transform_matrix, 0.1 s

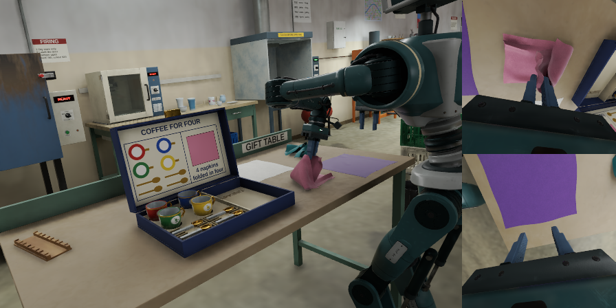R 361 -305 144, 1 10 -99, 100 -4 1, 50. L 400 71 93, 2 32 -95, 4 95 32, 12. Base. Camera -376 1125 449, 75 -62 -24, -66 -75 -10
right matrix: 0.039 0.999 0.013 0.361 0.994 -0.040 0.100 -0.305 0.100 0.009 -0.995 0.144; gripper: 0.050
left matrix: -0.999 0.043 0.023 0.400 0.048 0.947 0.317 0.071 -0.008 0.317 -0.948 0.093; gripper: 0.012
base: 0.000 0.000 0.000

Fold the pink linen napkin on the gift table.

right matrix: 0.039 0.999 0.013 0.361 0.994 -0.040 0.100 -0.305 0.101 0.009 -0.995 0.144
left matrix: -0.999 0.042 0.026 0.399 0.049 0.936 0.350 0.056 -0.009 0.350 -0.937 0.085; gripper: 0.007
